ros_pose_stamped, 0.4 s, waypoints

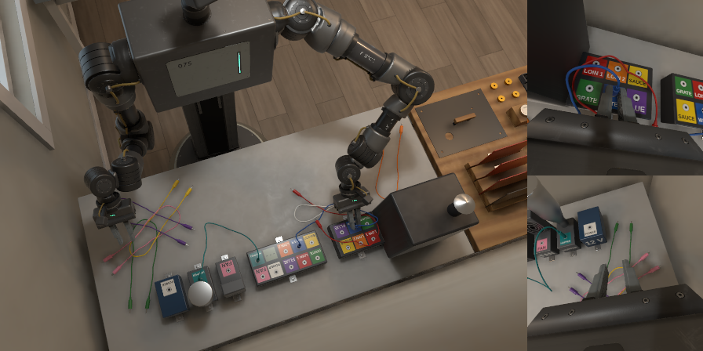R 411 -379 163, 65 0 -76, 0 -100 0, 26. L 574 331 70, 71 0 -71, 0 -100 0, 11. Base. Camera 779 -93 1489, -31 12 -94, 32 95 2
right_pose: {position: {x: 0.4107, y: -0.3794, z: 0.1626}, orientation: {x: -0.939, y: 0.002, z: -0.345, w: 0.001}}
right_gripper: {position: 0.0260}
left_pose: {position: {x: 0.5745, y: 0.3305, z: 0.0701}, orientation: {x: -0.924, y: 0.000, z: -0.382, w: 0.000}}
left_gripper: {position: 0.0110}
base: {forward: 0.0000, left: 0.0000, turn_left: 0.000}

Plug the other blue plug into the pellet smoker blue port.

right_pose: {position: {x: 0.4104, y: -0.3795, z: 0.1625}, orientation: {x: -0.939, y: 0.002, z: -0.345, w: 0.001}}
left_pose: {position: {x: 0.5746, y: 0.3305, z: 0.0709}, orientation: {x: -0.924, y: 0.000, z: -0.382, w: 0.000}}
left_gripper: {position: 0.0260}
base: {forward: -0.0002, left: 0.0000, turn_left: 0.000}
